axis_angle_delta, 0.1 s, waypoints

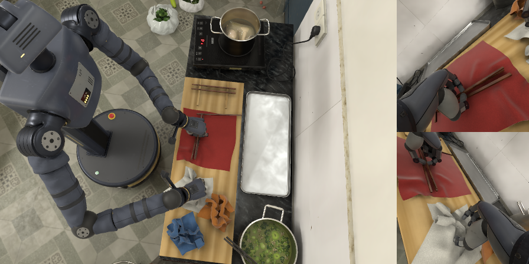R 554 -254 784, 0 0 -100, 80 60 0, 28, tips 15 16 124, 15 77 125, 7 43 74, -10 41 66, -22 39 60. L 536 -8 764, 9 0 -100, -100 -2 -9, 0, tips 18 -37 106, 19 -54 108, 7 -44 64, -10 -42 57, -22 -41 52. Base. Camera 577 -389 2007, -4 30 -95, 99 14 1

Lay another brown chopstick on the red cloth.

right position: 0.0 0.0 0.0; gripper: 2.8; thumb: 0.0 0.0 0.0; index: 0.1 0.0 0.0; middle: 0.0 0.0 0.0; ring: 0.0 0.0 0.0; little: 0.0 0.0 -0.1
left position: 0.0 0.1 0.0; rotation: -0.40 0.28 0.87 0.9; thumb: 0.0 0.3 0.0; index: 0.0 -0.2 0.0; middle: 0.0 0.0 0.0; ring: 0.0 0.1 0.0; little: 0.1 0.0 0.1
base: 0.0 0.0 0.0
